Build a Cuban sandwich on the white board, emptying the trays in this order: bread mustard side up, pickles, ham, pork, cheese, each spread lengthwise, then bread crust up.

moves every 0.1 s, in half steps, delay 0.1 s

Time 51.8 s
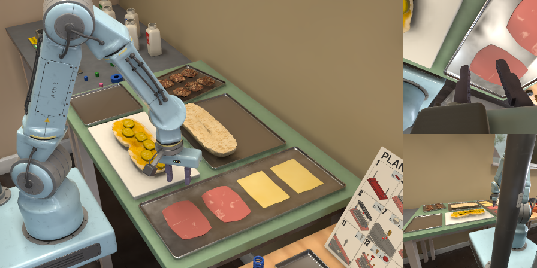C533 R476712515499600501592502462036e433593501

R539508420500564500500
R539514420501562502500
R536520425501558502500
R527528439498548501500
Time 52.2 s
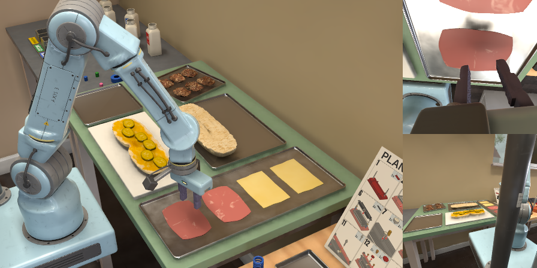C533 R484714498499600502565503424036e440597495

R518532458497534500500
R509522483500518500500
R504508495
hold
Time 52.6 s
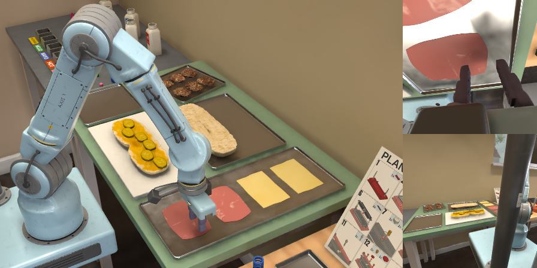C533 R488720490498600502547503412036e445599492

hold
hold
hold
R497516500
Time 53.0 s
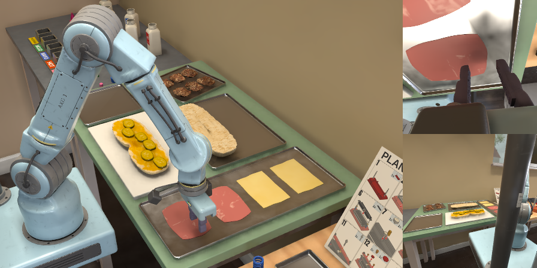C533 R488720490499600502547503412036e445599492

R494532499
R496536501
R497528500
R497516500
